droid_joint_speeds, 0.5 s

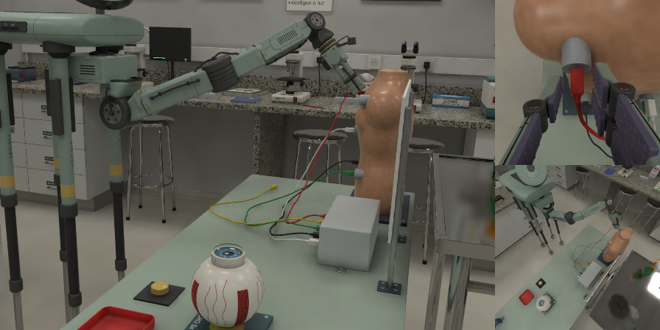R joints 4 111 -76 55 -113 87 50, 937 262 1121, 66 0 -75, -1 -100 -1, 29. Torso joints 602. Base. Camera 1152 -1490 1294, -31 92 -25, 95 32 3

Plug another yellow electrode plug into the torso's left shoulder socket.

[0.40, 0.02, 0.22, 0.83, 0.17, 0.15, 0.19, 0.76, -0.002, 0.000, 0.000, 0.000]
